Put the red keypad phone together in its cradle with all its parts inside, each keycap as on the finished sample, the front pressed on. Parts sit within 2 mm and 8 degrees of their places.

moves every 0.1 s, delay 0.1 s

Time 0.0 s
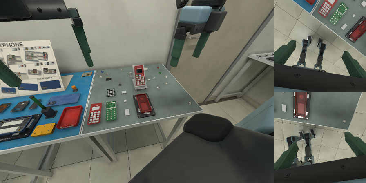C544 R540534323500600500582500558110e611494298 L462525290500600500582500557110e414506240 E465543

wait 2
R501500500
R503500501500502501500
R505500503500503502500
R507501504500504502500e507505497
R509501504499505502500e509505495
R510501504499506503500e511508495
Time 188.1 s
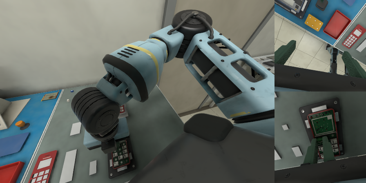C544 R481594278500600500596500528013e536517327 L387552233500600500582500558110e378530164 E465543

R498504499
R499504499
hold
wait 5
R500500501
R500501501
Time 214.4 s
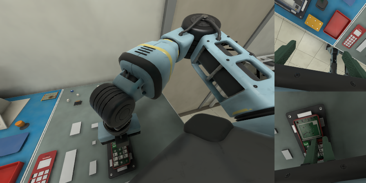C544 R488593281501600500596499529013e544519330 L387552233500600500582500557110e378530164 E465543

R499501500
R498502500
R498503500500501500500
R498503500
R499502500
hold
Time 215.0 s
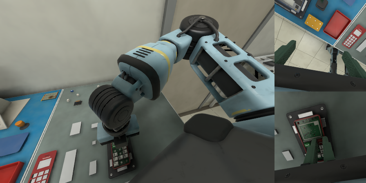C544 R488594281501600500596499528013e543519330 L387552232500600500582500558110e378530164 E465543

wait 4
R501500499
hold
R501501500
hold
R500501500
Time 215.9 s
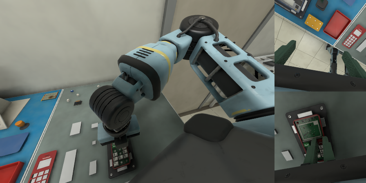C544 R488595281501600500596499528013e543520330 L387552232500600500582500558110e378530164 E465543

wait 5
R500501500
hold
hold
hold
R500501500
hold
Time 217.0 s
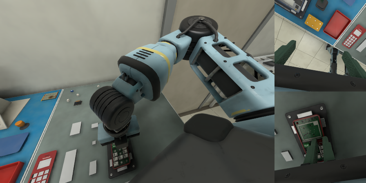C544 R488595281501600500596499528013e543520330 L387552232500600500582500558110e378530164 E465543

hold
hold
hold
R500500500500500500506
hold
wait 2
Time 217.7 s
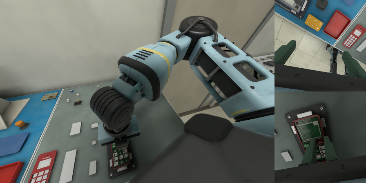C544 R488595281501600500596499528019e543520330 L387552232500600500582500558110e378530164 E465543

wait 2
R500499500
R501498500
R503495502500499500500
R506491505500497500505
R510489510500494500500
R514488514500491500503
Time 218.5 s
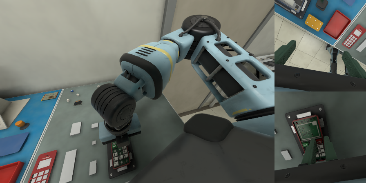C544 R489593282501600500595499530019e546519331 L387552232500600500582500558110e378530164 E465543

R520488519500488500500
R524489523500486500500
R526490525500485500500e543501501
R525490525500484500500
R522492525500484499500
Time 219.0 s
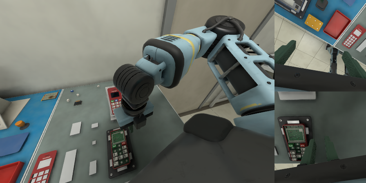C544 R500587292500600500586500551022e565520333 L387552233500600500582500558110e378530164 E465543

R520495526500485499500
R517496526500485500500
R516496524500485500500
R513495520500486500500
R510496516501489500500
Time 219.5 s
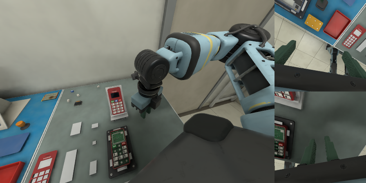C544 R510585306500600499568500573022e583525331 L387552233500600500582500557110e378530164 E465543

R508497511501492499500
R505499507500495499500
R502500503500498500500
hold
hold
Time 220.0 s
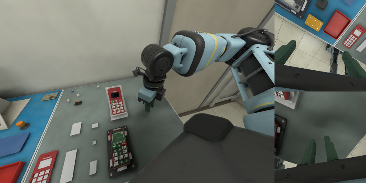C544 R514583311500600500558500582022e589526330 L387552233500600500582500558110e378530164 E465543

hold
B500502496
B499506483
B497513466
B496519450
B496523439
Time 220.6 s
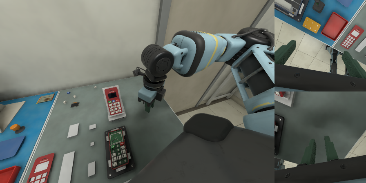C544 R514584311500600500558500582022e589526329 L387552233500600500582500557110e378530163 E465543

B496525434
B496524437
B496521444
B497516457
B498510473
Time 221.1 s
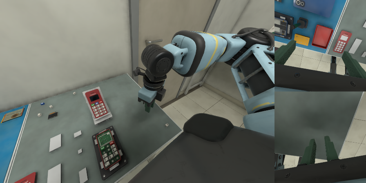C544 R514583311500600500558500582022e589526330 L387552233500600500582500558110e378530164 E465543

B499504487
B501504487
R501500501 B503510473
B505517454
B506522441
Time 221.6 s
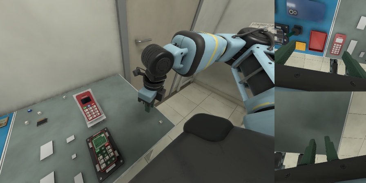C544 R514583311500600500558500582022e588526330 L387552233500600500582500558110e377530163 E465543

B506525435
B506525436
B506522441
B505518452
B503512468
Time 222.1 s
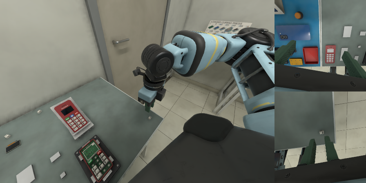C544 R514583311500600500558500582022e589526330 L387552233500600500582500558110e378530164 E465543

B501505485
hold
hold
hold
hold
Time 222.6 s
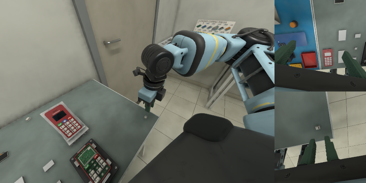C544 R514583311500600500558500582022e589526330 L387552233500600500582500558110e378530164 E465543

E501500
E515495
E541485
E576472
E608460
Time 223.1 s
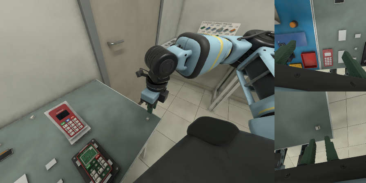C543 R519584310500600500562500578022e594527324 L388553239500600500585500553110e374531170 E468542

E630451
E638448
E633451
E613458
E582470
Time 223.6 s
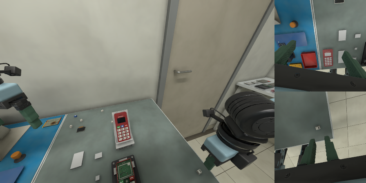C529 R564589281500600500597500524022e633532247 L416558304500600500600500491110e365536257 E506528

hold
hold
hold
hold
hold
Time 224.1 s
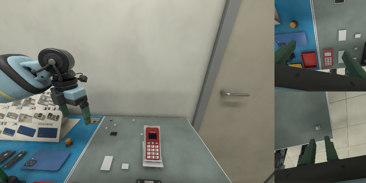C523 R577591261500600500600500496022e633534209 L441560324500600500593500463110e378538294 E522522

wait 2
L501502504500500500495
L502505509501499500481
L503509517501498500500
L505512524501498499479
L508516531502497499500
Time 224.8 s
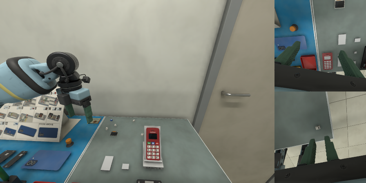C523 R577591261500600500600500496022e633534209 L442563329500600501594500465084e380539296 E522522

L509519536503496499473
L510521538503496499500
L510522539503497499475e515502512
L509523540503497499500
L508523541504496499486
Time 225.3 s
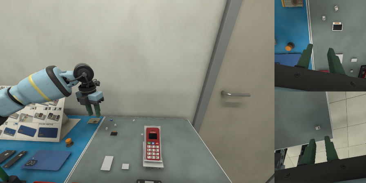C523 R577591261500600500600500496022e633534208 L447574349501600505596500471032e386541302 E522522

L508526540504496499500
L509529539504496499500
L509531535504496499500
L509532532504497499500
L507532529504497499500
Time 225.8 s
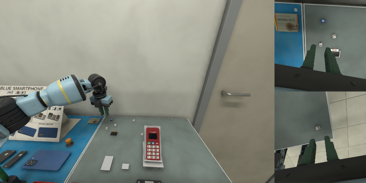C523 R577591261500600500600500496022e633534208 L452589369502599511597500478022e396545308 E522522

L505530526503497500503
L504526522503498500500
L504522517502499499497
L502517511
L501511507
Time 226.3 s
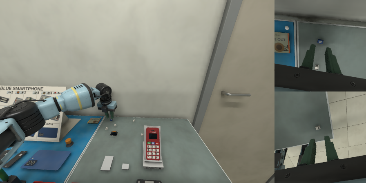C523 R577591261500600500600500496022e633534209 L454603381503599514598500481020e404551313 E522522

L501507504501500500500
L501504502
hold
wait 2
L500501501
L500502502500501500500
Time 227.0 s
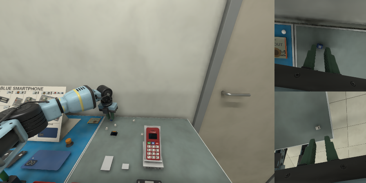C523 R577591261500600500600500496022e633534209 L454606382503599515598500481020e405553313 E522522

L500503502500503500500
L500504502500503500500
L500505502500503500500
L500504502500503500500
L500503501
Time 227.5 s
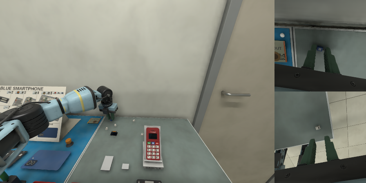C523 R577591261500600500600500496022e633534208 L454608384504599515597500477020e406554313 E522522

L500501501500501500500
hold
L500500500
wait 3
L499501500
hold
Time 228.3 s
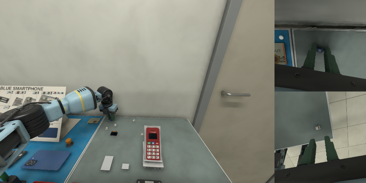C523 R577591261500600500600500496022e633534208 L454608384504599515597500475020e406554314 E522522

hold
hold
L500500500500500500496
hold
L500500500500500500496
